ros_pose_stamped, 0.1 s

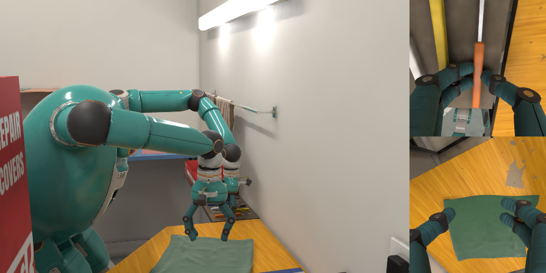R 442 -359 849, -1 0 -100, -99 16 1, 61, tips 0 -39 145, 12 39 147, -12 38 147. L 520 128 717, -1 0 -100, 22 -98 0, 7, tips 0 12 145, 12 -12 146, -12 -12 146. Base. Camera 450 -1302 1276, -2 98 -18, 100 2 0
right_pose: {position: {x: 0.4421, y: -0.3589, z: 0.8490}, orientation: {x: 0.646, y: -0.763, z: -0.003, w: 0.002}}
right_gripper: {position: 0.0608}
right_thumb: {thumb_x: 0.0000, thumb_y: -0.0395, thumb_z: 0.1452}
right_index: {index_x: 0.0115, index_y: 0.0386, index_z: 0.1467}
right_middle: {middle_x: -0.0115, middle_y: 0.0383, middle_z: 0.1466}
left_pose: {position: {x: 0.5195, y: 0.1280, z: 0.7170}, orientation: {x: 0.994, y: 0.112, z: -0.006, w: 0.000}}
left_gripper: {position: 0.0073}
left_thumb: {thumb_x: 0.0000, thumb_y: 0.0122, thumb_z: 0.1449}
left_index: {index_x: 0.0115, index_y: -0.0122, index_z: 0.1462}
left_middle: {middle_x: -0.0115, middle_y: -0.0122, middle_z: 0.1464}
base: {forward: 0.0000, left: 0.0000, turn_left: 0.000}

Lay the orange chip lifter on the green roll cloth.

right_gripper: {position: 0.0613}
right_thumb: {thumb_x: 0.0000, thumb_y: -0.0396, thumb_z: 0.1456}
right_index: {index_x: 0.0115, index_y: 0.0388, index_z: 0.1469}
right_middle: {middle_x: -0.0115, middle_y: 0.0378, middle_z: 0.1472}
left_pose: {position: {x: 0.5195, y: 0.1280, z: 0.7220}, orientation: {x: 0.994, y: 0.112, z: -0.005, w: 0.001}}
left_gripper: {position: 0.0000}
left_thumb: {thumb_x: 0.0000, thumb_y: 0.0023, thumb_z: 0.1406}
left_index: {index_x: 0.0115, index_y: -0.0047, index_z: 0.1436}
left_middle: {middle_x: -0.0115, middle_y: -0.0046, middle_z: 0.1438}
base: {forward: -0.0001, left: 0.0001, turn_left: 0.000}
